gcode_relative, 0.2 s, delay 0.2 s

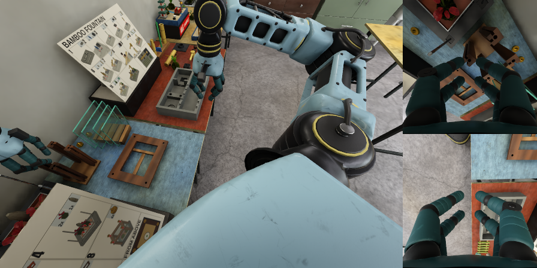R 387 -312 302, 0 0 -100, 81 59 0, 17, tips 19 -17 131, 19 16 131, -19 16 131, -19 -17 131. L 568 208 216, 0 0 -100, 99 -13 0, 17, tips 19 17 131, 19 -16 131, -19 -17 131, -19 16 131. Base. Head -41 57. Camera 107 -47 639, 41 -36 -84, -65 -76 0

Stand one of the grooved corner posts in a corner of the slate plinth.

T2 G91 G1 X-0.3 Y0.1 Z-25.7 A-0.1 B-0.1 C0.0 S16.6
